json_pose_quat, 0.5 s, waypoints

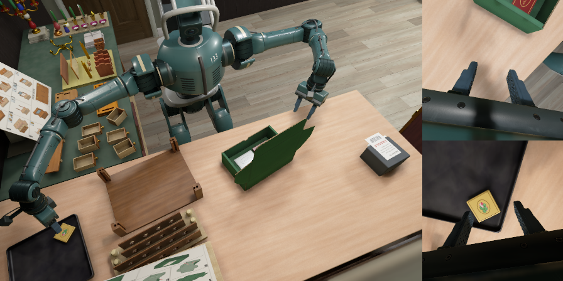R 414 -717 81, 10 -18 -98, -83 -55 2, 70. L 399 337 142, 10 -22 -97, -92 -40 0, 52. Base. Camera 913 -260 968, -54 19 -82, 40 92 -5
{"right": {"position": [0.414, -0.717, 0.081], "rotation": [0.057, 0.877, -0.468, 0.087], "gripper": 0.070}, "left": {"position": [0.399, 0.337, 0.142], "rotation": [0.066, 0.830, -0.544, 0.105], "gripper": 0.052}, "base": [0.000, 0.000, 0.000]}

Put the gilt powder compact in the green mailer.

{"right": {"position": [0.424, -0.693, 0.094], "rotation": [0.033, 0.935, -0.344, 0.080], "gripper": 0.072}, "left": {"position": [0.399, 0.338, 0.142]}}
